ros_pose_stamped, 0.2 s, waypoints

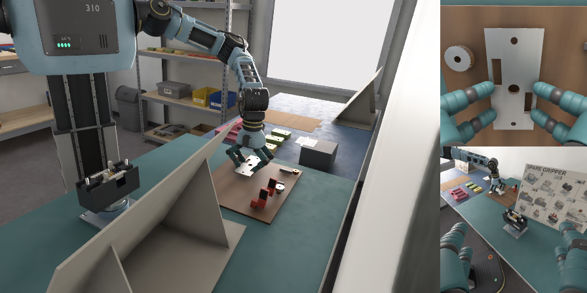R 327 -300 352, 30 83 -48, 93 -37 -6, 112, tips 19 -66 131, 19 66 131, -19 66 131, -19 -66 131. L 434 371 19, 1 0 -100, 90 44 0, 40, tips 19 28 113, 19 -28 114, -19 -28 114, -19 28 114. Base. Camera 1032 -160 460, -74 52 -42, 56 83 4
right_pose: {position: {x: 0.3266, y: -0.3002, z: 0.3517}, orientation: {x: -0.720, y: -0.470, z: -0.408, w: 0.308}}
right_gripper: {position: 0.1117}
right_thumb: {thumb_x: 0.0186, thumb_y: -0.0658, thumb_z: 0.1312}
right_index: {index_x: 0.0186, index_y: 0.0657, index_z: 0.1312}
right_middle: {middle_x: -0.0186, middle_y: 0.0657, middle_z: 0.1312}
right_ring: {ring_x: -0.0186, ring_y: -0.0657, ring_z: 0.1312}
left_pose: {position: {x: 0.4344, y: 0.3710, z: 0.0190}, orientation: {x: 0.527, y: 0.850, z: 0.002, w: 0.002}}
left_gripper: {position: 0.0404}
left_thumb: {thumb_x: 0.0186, thumb_y: 0.0284, thumb_z: 0.1132}
left_index: {index_x: 0.0186, index_y: -0.0282, index_z: 0.1136}
left_middle: {middle_x: -0.0186, middle_y: -0.0281, middle_z: 0.1135}
left_ring: {ring_x: -0.0186, ring_y: 0.0284, ring_z: 0.1136}
base: {forward: 0.0000, left: 0.0000, turn_left: 0.000}

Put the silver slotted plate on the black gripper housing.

right_pose: {position: {x: 0.3251, y: -0.3007, z: 0.3519}, orientation: {x: -0.720, y: -0.470, z: -0.409, w: 0.307}}
left_pose: {position: {x: 0.4346, y: 0.3524, z: 0.0654}, orientation: {x: 0.527, y: 0.850, z: 0.001, w: 0.001}}
left_gripper: {position: 0.0263}
left_thumb: {thumb_x: 0.0186, thumb_y: 0.0124, thumb_z: 0.1052}
left_index: {index_x: 0.0186, index_y: -0.0032, index_z: 0.0994}
left_middle: {middle_x: -0.0186, middle_y: -0.0031, middle_z: 0.0993}
left_ring: {ring_x: -0.0186, ring_y: 0.0034, ring_z: 0.0996}
